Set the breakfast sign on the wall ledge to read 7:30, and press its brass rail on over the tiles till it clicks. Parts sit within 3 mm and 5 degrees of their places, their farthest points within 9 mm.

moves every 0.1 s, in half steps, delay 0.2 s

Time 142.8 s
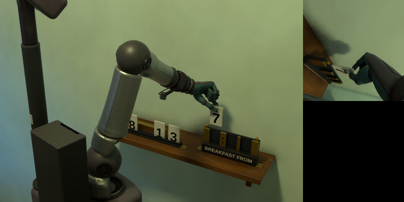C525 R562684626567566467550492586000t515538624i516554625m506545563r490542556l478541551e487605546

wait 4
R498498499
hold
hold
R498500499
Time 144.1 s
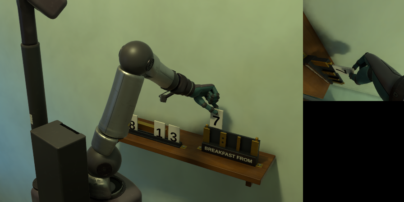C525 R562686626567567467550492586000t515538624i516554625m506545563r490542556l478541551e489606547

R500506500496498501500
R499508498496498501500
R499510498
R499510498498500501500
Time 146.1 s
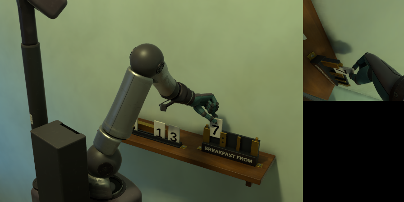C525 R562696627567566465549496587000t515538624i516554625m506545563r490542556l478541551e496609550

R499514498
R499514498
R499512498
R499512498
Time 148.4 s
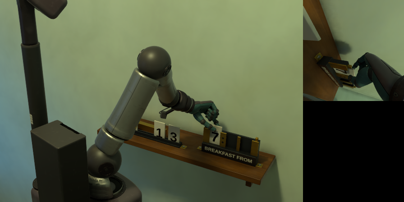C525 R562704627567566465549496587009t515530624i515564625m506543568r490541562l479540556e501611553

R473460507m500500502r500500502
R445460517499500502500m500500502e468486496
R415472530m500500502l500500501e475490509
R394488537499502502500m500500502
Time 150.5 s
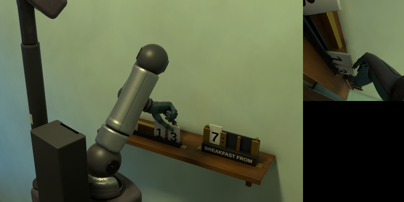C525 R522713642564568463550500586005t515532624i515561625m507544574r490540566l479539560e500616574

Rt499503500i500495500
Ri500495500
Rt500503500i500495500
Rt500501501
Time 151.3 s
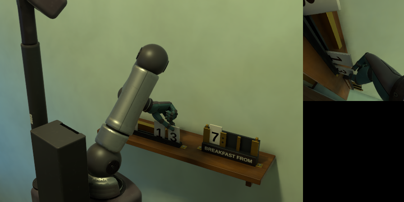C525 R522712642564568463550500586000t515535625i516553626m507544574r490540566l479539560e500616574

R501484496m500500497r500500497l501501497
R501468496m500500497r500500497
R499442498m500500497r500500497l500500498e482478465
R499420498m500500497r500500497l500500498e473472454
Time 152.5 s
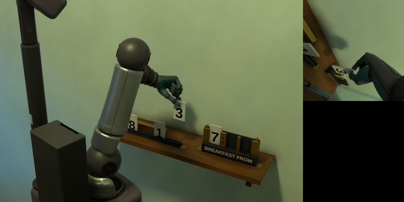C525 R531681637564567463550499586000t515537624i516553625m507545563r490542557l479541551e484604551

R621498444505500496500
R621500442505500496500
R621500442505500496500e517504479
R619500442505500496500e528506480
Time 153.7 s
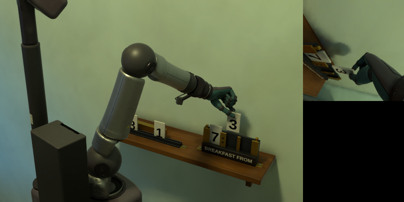C525 R576686618566568468551491586000t515537624i516553625m507545563r490543556l478542551e491606543

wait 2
R498500499
R500502500498502501500
R500502500497502503500
R500502500
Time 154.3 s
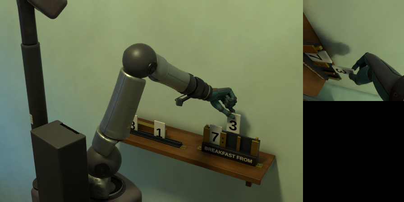C525 R576686618567567467551491586000t515537624i516553625m507545563r490543556l478542551e491606544

R500502500496502501500
R498504501496502501500
R500504500494502502500
R500504500
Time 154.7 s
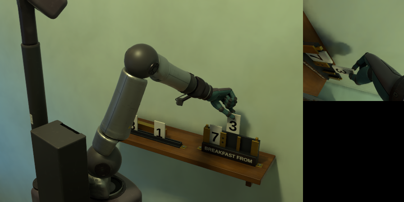C525 R576687618565567465552494585000t515537624i516553625m507545563r490543556l478542551e493607544

R500504500496500501500
R500506500
R500510500498500501500
R499512498
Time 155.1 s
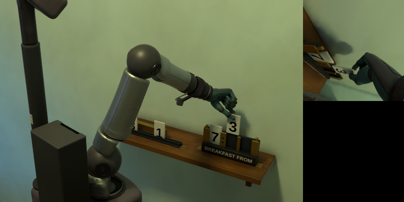C525 R577688618565567463552497585000t515537624i516553625m507545563r490543556l478542551e495607545

R499512498
R499512498
R499512498
R498512499
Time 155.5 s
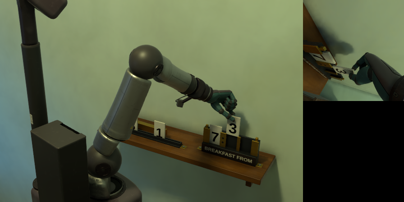C525 R577690618564567462552497585000t515537624i516553625m507545563r490543556l478542551e496608546

R498512499
R498512499
R499514496
R499514496
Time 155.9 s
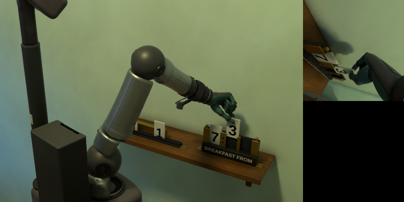C525 R577692619564567462552497585000t515537624i516553625m507545563r490543556l478542551e497609546

R499514498
R499512498
R499512498
R499512498
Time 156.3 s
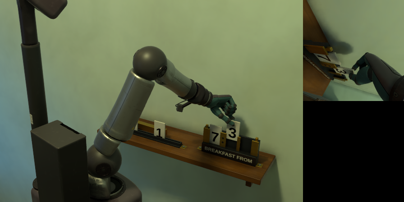C525 R577694618564567462552497585000t515537624i516553625m507545563r490543556l478542551e499609546

R498514499
R498512499
R499512498
R499512496
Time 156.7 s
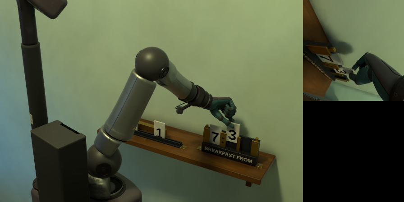C525 R577697619564567462552497585000t515537624i516553625m507545563r490543556l478542551e500610547

R499512498
R499512498
R499512498
R499514498t501509497i501493498
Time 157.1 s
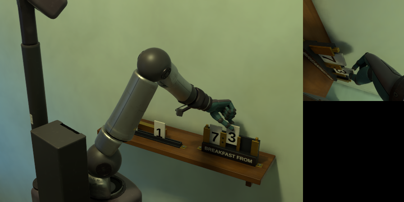C525 R577699618564567463552497585000t515537624i516553625m507545563r490543556l478542551e502611548

R498514499
R498514499
R498512499
R499510498
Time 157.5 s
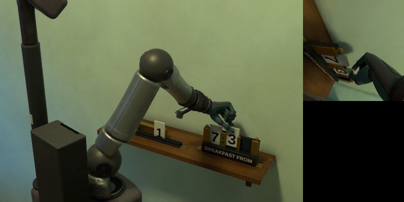C525 R577702619564567462552497585000t515537624i516554626m507545563r490543556l478542551e504612548

R499508498
hold
hold
hold
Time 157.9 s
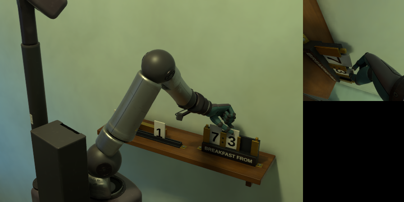C525 R577704618564567462552497585000t515537624i516554626m507545563r490543556l478542551e505613549

Rt501506498i501494498
Rt500502499i500498499
Rt500499500i500501500
Rt500497500i499503500
Rt500495500i499505500
Rt501491500i499511499m500498503r500498504l501498502
Rt501495501i499508500m500497505r500499503l501497503
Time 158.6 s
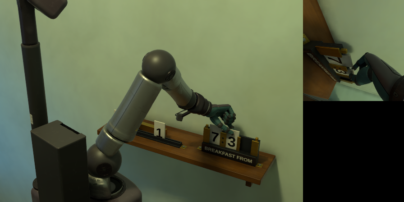C525 R577704619564567462552497585001t514535624i516556626m507545563r490543556l478542551e505613549

Rm500499507r500498507l500499504
R499496496t500501500r500499504l500499503
R497482497m500500504r500500504e495496491
R494468500m500500502r500500502l500500502e485490490
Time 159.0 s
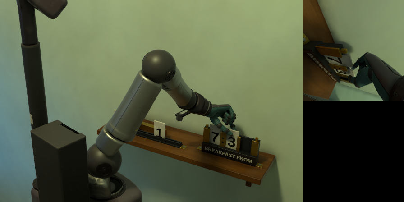C525 R577704619564567462552497585010t515529625i515565626m507543569r490541561l478540555e505613549

R472460512m499500502r500500502l500500502
R445460526m499500502r500500502
R412472543m500500502r500500502l501500502
R392484553m500501502r500499501
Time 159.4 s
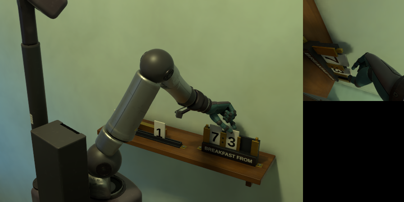C525 R575699619564567463552497585009t515530624i515565626m506543572r490541564l478539557e501610548

R383494557498500501500r500499501l501500502
R379498558l500500501
R379498556e497506540
R379498556e502510545
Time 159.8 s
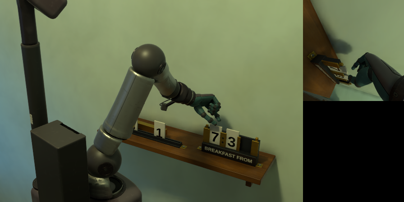C525 R557697629564567462552498585009t515530624i515565626m506543574r490540566l479539559e496609553

R381498556
R381498558498498501500
R379500558
R379502558
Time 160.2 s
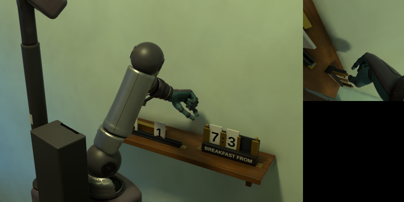C525 R539696637564566462552498585009t515530624i515565626m506543574r490540566l479539560e496610559

R379504556
R381508558
R381512556
R381514556498500501500
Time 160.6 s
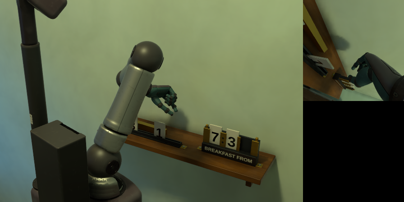C525 R518697648565566462551499586009t515530624i515565626m506543574r490540566l479539560e496613571

R381516556e475548596
R382518555e468552596
R382520555499498498500
R382520555
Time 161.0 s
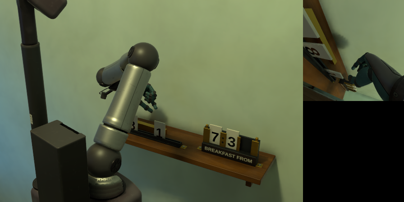C525 R495700659565566462551500586009t515530624i515565626m506543574r490540566l479539560e491622591

R382520555
R386522554
R406532544
R430540532
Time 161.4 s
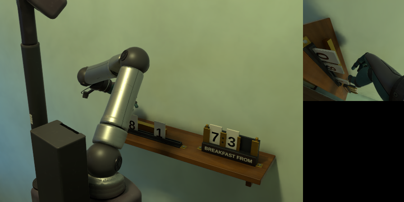C525 R475703670565565462551499586009t515530624i515565626m506543574r490540566l479539560e481631605

R463544516
R483538505
R496526499
R499512496
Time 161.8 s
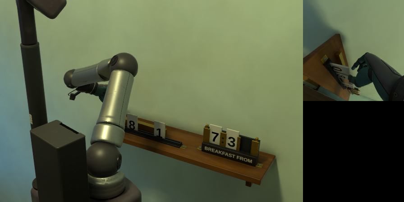C525 R464709675566565462551499586009t515530624i515565626m506543574r490540566l479539560e475637612

hold
hold
R501498498498500501500
hold
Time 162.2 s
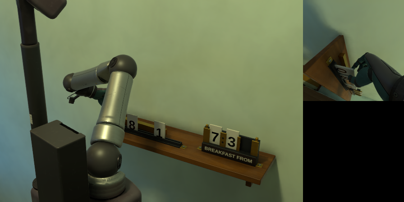C525 R464713675565565462551499586009t515530624i515565626m506543574r490540566l479539560e475639613

hold
hold
Rt500504500i501494500
hold
R499498496t500504500i501494500
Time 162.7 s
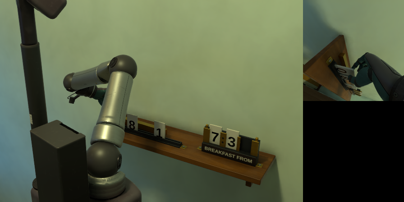C525 R464713675565565461551500586009t515530624i515565626m506543574r490540566l479539560e475639613

Rt500504500i500494500
Rt500504500i500494500
Rt500504500i501493499
Rt500504500
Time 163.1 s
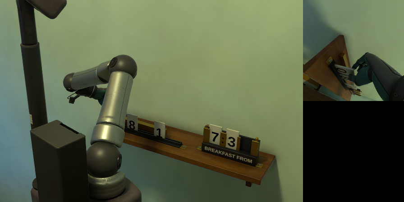C525 R464713675565565461551500586001t515534624i516558626m506543574r490540566l479539560e475639613

Rt500503499i501495498
Rt501507497i501492497m500500497r500500497l500500498
Rt501509497i501491497l501500497
R501490496m500500497r500500497
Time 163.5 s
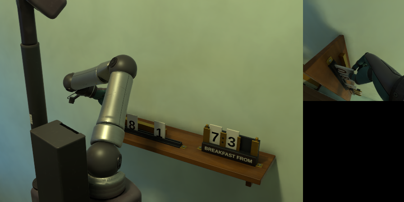C525 R464713675565565461551500586000t515536624i516553626m506544574r490540566l479539559e475639613

R501476496m500500497r500500497l501501497
R501454496m500500497r500500497
R499430498m500500497r500500497l500500498
R499406498m500500497r500500497l500500498e491456467
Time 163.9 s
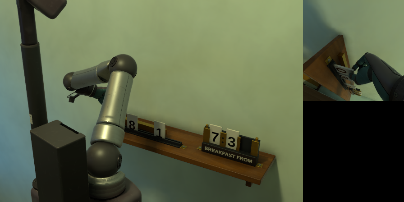C525 R464711675565565461551500586000t515537624i516553626m506544570r490540562l479540556e475638613

R501384498e484444457
R515378488m500500497r500501497l500501498
R537384477502500499500
R568410462m500500497l500501498
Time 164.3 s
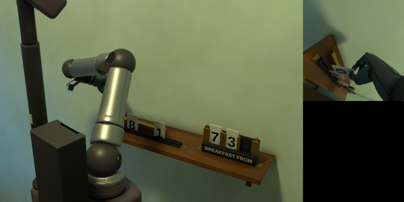C525 R464692675565565462551500586000t515537624i516553626m506544566r491540558l479540553e473629606

R594444449502500499500m500501498r499501499
R610474439
R617490435501500498500
R619496434m500501499r500502499l500501500
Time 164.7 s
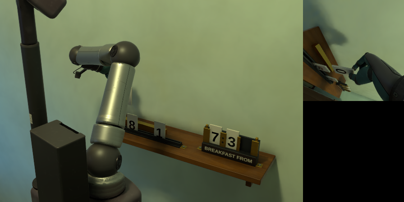C525 R478681668565565462550499586000t515537624i516553626m506545563r490541557l478541551e480619592

R617498435504500499500
R617498435
R617498435502500499500
R619498434501500498500
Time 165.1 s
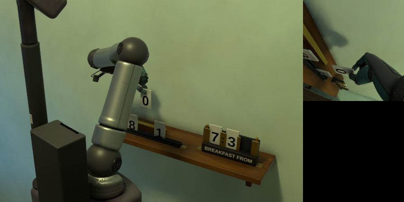C525 R496680659566565463550498586000t515537624i516553626m506546563r490543556l478542551e485613580

R619498434
R619498434504500499500
R619498434
R619498434504500499500
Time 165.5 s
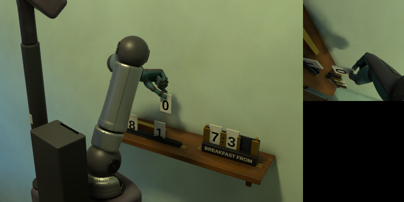C525 R519680647567565464550497586000t515537624i516553626m506546563r490543556l478542551e485606562

R619498434
R617498435
R617498435501500498500
R617498435
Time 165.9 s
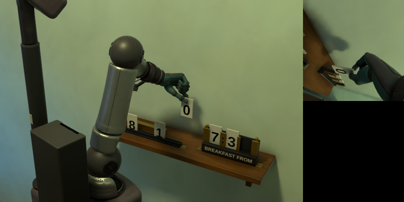C525 R536680638567565465550495586000t515537624i516553626m506546563r490543556l478542551e481604554

R619500434503500497500
R619498434
R619498436504500499500
R617498437
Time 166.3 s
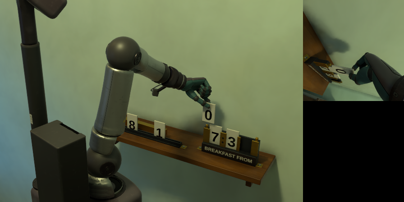C525 R559680626568565465551494586000t515537624i516553626m506546563r490543556l478542551e480603548

R617498435e535510484
R610504439501500498500
R597512444503500497500
R570522460
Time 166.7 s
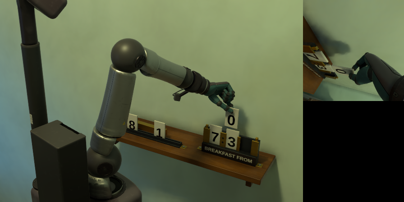C525 R579680615568565466551493586000t515537624i516553626m506546563r490543556l478542551e485604546

R539528477
R512526492
R501516498
R498506499
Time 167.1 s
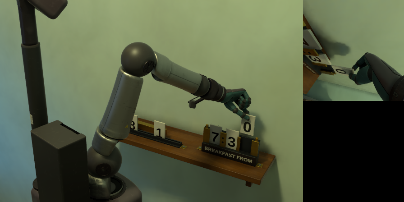C525 R589684610568565467551491586000t515537624i516553626m506546563r490543556l478542551e490606545

hold
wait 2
R500502500498498501500
R500504500
R501506502497498503500
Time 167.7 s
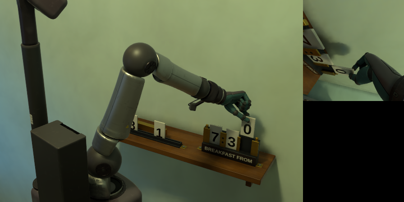C525 R589686610568565467550491586000t515537624i516553626m506546563r490543556l478542551e491606546

R501506502497498503500
R501508502
R500510500498498501500
R500512500
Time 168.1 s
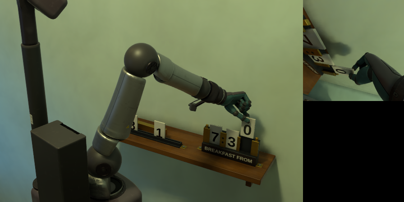C525 R589687611568565466549494587000t515537624i516553626m506546563r490543556l478542551e493607546

R498512499
R498512499
R499512498
R499512498
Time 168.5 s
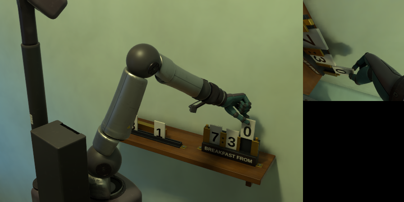C525 R589689611568565466549494587000t515537624i516553626m506546563r490543556l478542551e494607546

R499512498t502509497
R498512499
R497514497
R498514499
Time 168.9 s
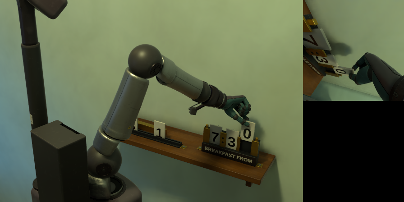C525 R589691611568565466549494587000t515537624i516553626m506546563r490543556l478542551e495608547

R499514498
R499512498
R499512498
R498512499
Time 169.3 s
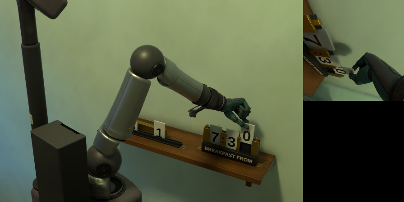C525 R589694611568565466549494587000t515537624i516553626m506546563r490543556l478542551e497609547

R498514499
R499514498
R499514498
R499512498
